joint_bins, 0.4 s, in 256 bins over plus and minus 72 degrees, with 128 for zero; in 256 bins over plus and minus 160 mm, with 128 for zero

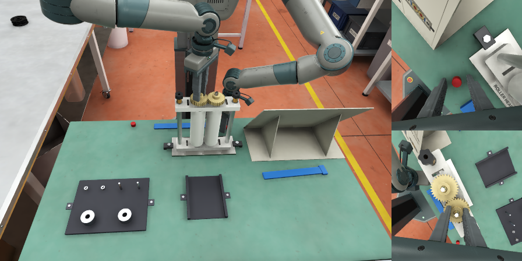R joints 94 21 -103 123 -94 79 48, 446 -33 1049, 0 -1 -100, 82 -58 0, 26. L joints 67 24 -125 121 -134 67 -7, 342 106 775, 0 0 -100, 87 -50 0, 46. Torso joints 844. Base. Camera 1111 -111 1602, -67 7 -74, 7 100 4

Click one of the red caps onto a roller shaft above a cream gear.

128 128 128 128 128 128 128 0 128 128 128 128 128 128 128 13 128 128 128 128
